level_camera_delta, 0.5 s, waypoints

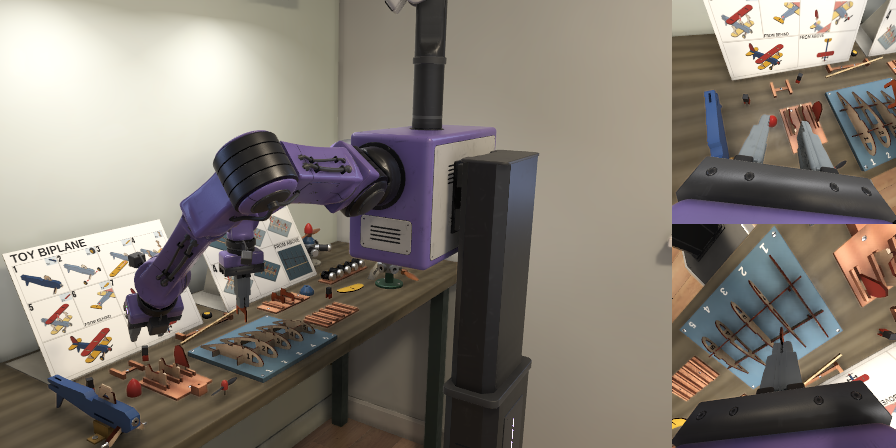R -215 501 1363, 0 100 0, -89 1 -46, 2. L -365 471 1115, -36 71 61, 86 0 51, 40. Base. Camera 628, 0 22 97, 100 -1 0

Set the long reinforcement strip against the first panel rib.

R493532438499444500498 L500500500
